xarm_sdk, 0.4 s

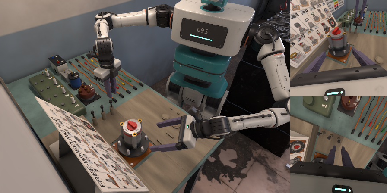R 450 -298 968, -1 0 -100, -100 3 1, 23. L 536 7 938, 23 -80 -56, -96 -28 0, 112. Base. Camera 964 210 1602, -62 -38 -68, -53 85 1
right.set_servo_cartesian([450.4, -297.9, 968.2, 179.7, 0.3, -91.4])
right.set_gripper_position(154)
left.set_servo_cartesian([535.9, 7.5, 937.9, 179.6, -56.0, -73.5])
left.set_gripper_position(742)
base.move(0.0, 0.0, 0.0)

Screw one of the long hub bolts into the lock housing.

right.set_servo_cartesian([451.6, -315.0, 941.4, 179.8, -0.2, -74.7])
left.set_servo_cartesian([545.2, -27.1, 922.1, 180.1, -60.0, -73.9])
base.move(0.0, -0.1, 0.0)
